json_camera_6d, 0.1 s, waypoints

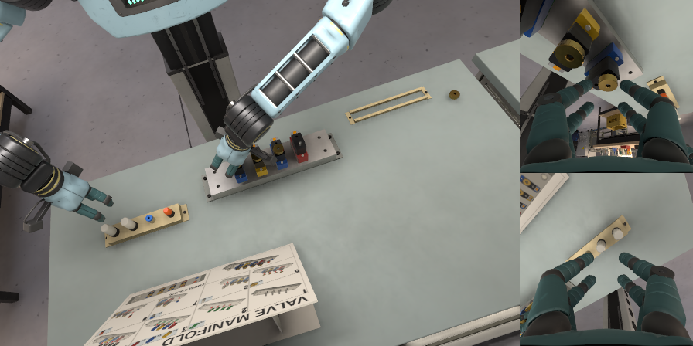R -368 76 684, 14 43 89, -93 -26 27, 33, tips 18 -24 131, 19 25 131, -19 25 131, -19 -24 131. L -75 -37 749, -25 25 94, -43 84 -34, 36, tips 19 26 131, 19 -26 131, -19 -26 131, -19 26 131. Base. Camera 763, -14 -43 -89
{"right": {"position": [-0.368, 0.076, 0.684], "rotation": [-0.346, 0.866, -0.360, -0.928, -0.259, 0.269], "gripper": 0.033, "thumb": [0.018, -0.024, 0.131], "index": [0.019, 0.025, 0.131], "middle": [-0.019, 0.025, 0.131], "ring": [-0.019, -0.024, 0.131]}, "left": {"position": [-0.075, -0.037, 0.749], "rotation": [0.868, 0.486, 0.102, -0.429, 0.838, -0.336], "gripper": 0.036, "thumb": [0.019, 0.026, 0.131], "index": [0.019, -0.026, 0.131], "middle": [-0.019, -0.026, 0.131], "ring": [-0.019, 0.026, 0.131]}, "base": [0.000, 0.000, 0.000]}

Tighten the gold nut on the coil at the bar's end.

{"right": {"position": [-0.368, 0.076, 0.684], "rotation": [-0.332, 0.869, -0.367, -0.932, -0.244, 0.266], "gripper": 0.033, "thumb": [0.018, -0.024, 0.131], "index": [0.019, 0.024, 0.131], "middle": [-0.019, 0.025, 0.131], "ring": [-0.019, -0.024, 0.131]}, "left": {"position": [-0.074, -0.025, 0.741], "rotation": [0.813, -0.298, 0.501, 0.534, 0.725, -0.435], "gripper": 0.036, "thumb": [0.019, 0.026, 0.131], "index": [0.019, -0.026, 0.131], "middle": [-0.019, -0.025, 0.131], "ring": [-0.019, 0.025, 0.131]}, "base": [-0.001, -0.001, 0.000]}
